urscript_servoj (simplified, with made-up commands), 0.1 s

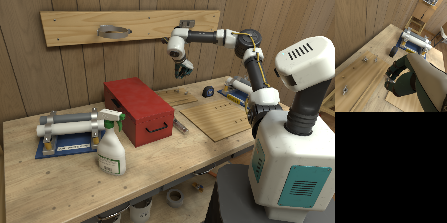R joints -3 124 84 -95 99 -46, 367 -592 202, 19 -21 -96, -71 -70 1, 7, tips 15 35 125, 24 58 125, 5 57 125, -10 43 56, -22 42 51. Torso joints 269. Base. Camera 349 515 666, 5 -85 -53, -99 -10 8
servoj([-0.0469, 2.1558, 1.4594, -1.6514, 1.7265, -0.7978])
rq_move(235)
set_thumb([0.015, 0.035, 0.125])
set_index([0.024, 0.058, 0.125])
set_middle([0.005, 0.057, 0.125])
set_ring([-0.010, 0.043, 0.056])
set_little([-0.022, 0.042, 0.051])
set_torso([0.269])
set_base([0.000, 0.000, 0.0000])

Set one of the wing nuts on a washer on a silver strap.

servoj([0.0140, 2.2063, 1.5744, -1.5814, 1.7971, -0.5815])
rq_move(255)
set_thumb([0.017, 0.052, 0.119])
set_index([0.022, 0.048, 0.122])
set_middle([0.005, 0.050, 0.122])
set_ring([-0.010, 0.044, 0.055])
set_little([-0.021, 0.041, 0.051])
set_base([0.000, 0.000, -0.0002])
